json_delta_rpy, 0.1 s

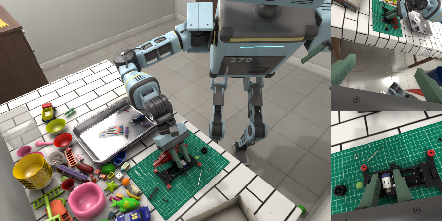R 597 -300 31, 47 42 -78, 66 -75 0, 25. L 400 124 262, 25 -75 -61, -83 -49 27, 110. Camera 1036 -285 691, -72 -10 -69, -8 99 -6

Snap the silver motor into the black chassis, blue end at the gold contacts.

{"right": {"position": {"x": 0.1, "y": 0.0, "z": 1.7}}}
